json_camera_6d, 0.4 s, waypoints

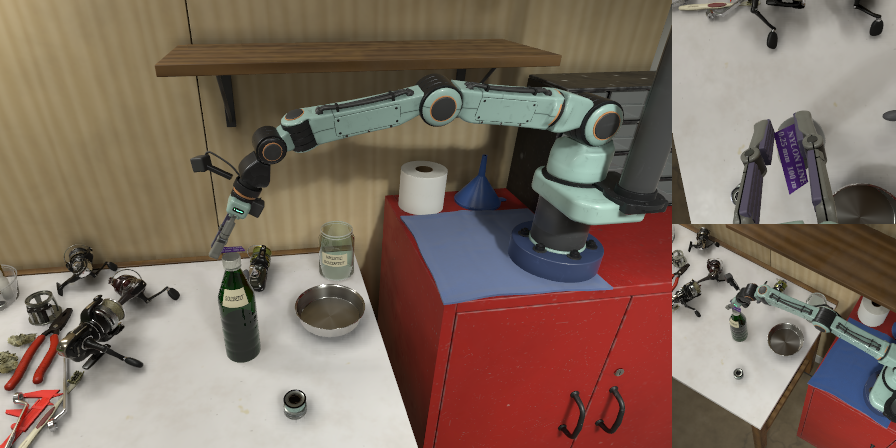R -203 36 772, -49 79 37, -12 -48 87, 18. Camera 661, 0 -87 -49
{"arm": {"position": [-0.203, 0.036, 0.772], "rotation": [-0.860, -0.382, -0.337, -0.125, -0.484, 0.866], "gripper": 0.018}}

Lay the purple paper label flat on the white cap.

{"arm": {"position": [-0.203, 0.045, 0.779], "rotation": [-0.860, -0.383, -0.338, -0.125, -0.484, 0.866], "gripper": 0.015}}
